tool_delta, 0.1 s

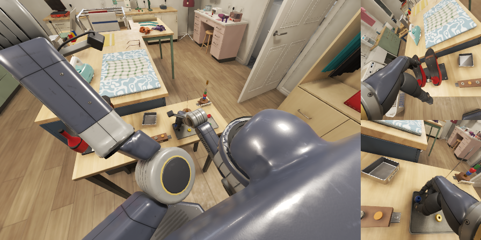R -22 572 446, -35 94 -1, -2 0 100, 16, tips 15 25 124, 15 69 126, 7 44 74, -10 40 66, -22 39 60. L -284 254 287, 0 100 0, 63 0 -77, 96, tips 15 12 123, 21 -106 124, 4 -106 125, -13 -107 122, -28 -104 102. Camera 598, 0 76 65, 100 0 0

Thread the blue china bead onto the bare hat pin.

R500500503500500500501t500500500i500500500m500500500r500500500l500500499 L500500500500500500500
